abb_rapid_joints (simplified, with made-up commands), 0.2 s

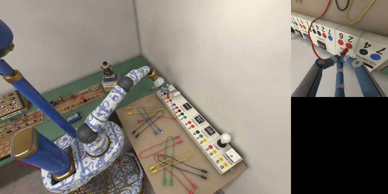R joints -19 66 23 56 -65 70 -11, 693 175 133, 37 -49 -79, 44 84 -32, 0, tips 0 -7 148, 5 4 147, -7 6 148. Torso joints 587. Base. Camera 232 -505 1052, 24 60 -76, 88 -47 -10
MoveAbsJ [-18.5,65.9,23.0,56.2,-64.7,69.9,-10.9], v10, fine, tool0;
g_MoveTo 0.0;
Set_thumb [0.0,-6.8,147.7];
Set_index [4.9,4.1,147.3];
Set_middle [-7.3,5.7,148.3];
Set_torso [587.3];
Set_base [0.0,0.0,0.0];

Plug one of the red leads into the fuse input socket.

MoveAbsJ [-18.5,66.1,22.9,56.0,-64.7,69.8,-10.9], v20, fine, tool0;
Set_thumb [0.0,0.3,144.3];
Set_index [-1.7,-1.1,143.2];
Set_middle [0.6,-0.8,143.5];
Set_base [0.1,0.1,0.0];
